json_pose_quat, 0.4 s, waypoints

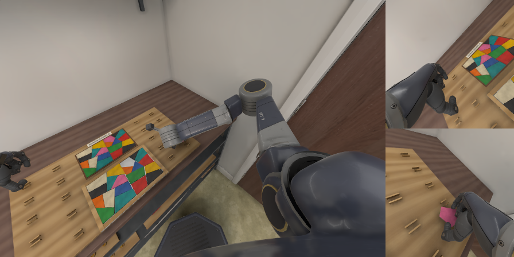R 495 -81 869, 9 11 -99, 77 -63 0, 24, tips 16 20 106, 16 74 107, 6 44 71, -10 40 64, -22 39 58. L 432 421 1007, 0 -1 -100, -98 -20 0, 31, tips 16 -15 108, 16 -79 108, 6 -43 74, -10 -40 66, -22 -39 59. Base. Camera 106 -25 1419, 61 -22 -76, -34 -94 0
{"right": {"position": [0.495, -0.081, 0.869], "rotation": [0.031, -0.902, -0.426, -0.066], "gripper": 0.024, "thumb": [0.016, 0.020, 0.106], "index": [0.016, 0.074, 0.107], "middle": [0.006, 0.044, 0.071], "ring": [-0.010, 0.040, 0.064], "little": [-0.022, 0.039, 0.058]}, "left": {"position": [0.432, 0.421, 1.007], "rotation": [0.002, 0.774, -0.633, 0.003], "gripper": 0.031, "thumb": [0.016, -0.015, 0.108], "index": [0.016, -0.079, 0.108], "middle": [0.006, -0.043, 0.074], "ring": [-0.010, -0.040, 0.066], "little": [-0.022, -0.039, 0.059]}, "base": [0.000, 0.000, 0.000]}

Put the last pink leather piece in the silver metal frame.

{"right": {"position": [0.495, -0.081, 0.877], "gripper": 0.023, "index": [0.017, 0.074, 0.107], "middle": [0.006, 0.044, 0.072], "ring": [-0.010, 0.040, 0.063], "little": [-0.021, 0.039, 0.058]}, "left": {"thumb": [0.015, -0.015, 0.108], "little": [-0.021, -0.039, 0.059]}}
